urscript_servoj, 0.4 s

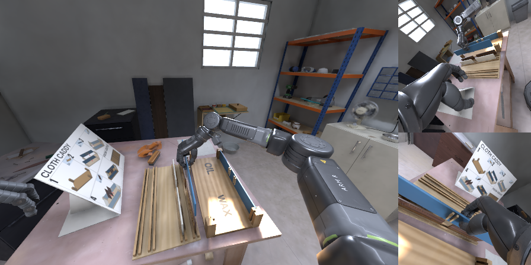R joints 97 45 -90 80 122 -66 -49, 534 -166 157, 2 5 -100, 19 98 5, 1, tips 15 38 124, 24 54 126, 6 54 125, -10 43 56, -22 42 51. L joints 57 65 -15 118 109 -86 -11, 369 242 274, 10 -19 -98, -46 86 -21, 54, tips 15 -12 124, 24 -81 125, 6 -81 125, -10 -40 66, -21 -39 60. Torso joints 299. Base. Head -23 24. Camera 96 -35 542, 82 -35 -44, -39 -92 1
servoj([1.6980, 0.7820, -1.5671, 1.3959, 2.1260, -1.1487, -0.8579]) # right
rq_move(252) # right
set_thumb([0.015, 0.038, 0.124]) # right
set_index([0.024, 0.054, 0.126]) # right
set_middle([0.006, 0.054, 0.125]) # right
set_ring([-0.010, 0.043, 0.056]) # right
set_little([-0.022, 0.042, 0.051]) # right
servoj([0.9905, 1.1288, -0.2594, 2.0558, 1.9029, -1.5002, -0.1995]) # left
rq_move(112) # left
set_thumb([0.015, -0.012, 0.124]) # left
set_index([0.024, -0.081, 0.125]) # left
set_middle([0.006, -0.081, 0.125]) # left
set_ring([-0.010, -0.040, 0.066]) # left
set_little([-0.021, -0.039, 0.060]) # left
set_torso([0.299])
set_base([0.000, 0.000, 0.0000])
set_head([-0.3961, 0.4254])

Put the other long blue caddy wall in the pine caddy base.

servoj([1.6875, 0.8798, -1.5890, 1.3782, 2.1733, -1.1857, -0.9702]) # right
rq_move(255) # right
set_thumb([0.017, 0.054, 0.118]) # right
set_index([0.022, 0.045, 0.122]) # right
set_middle([0.005, 0.047, 0.122]) # right
set_little([-0.021, 0.041, 0.051]) # right
servoj([1.0065, 1.1248, -0.2623, 2.0515, 1.9051, -1.5093, -0.1940]) # left
rq_move(111) # left
set_index([0.024, -0.082, 0.125]) # left
set_torso([0.296])
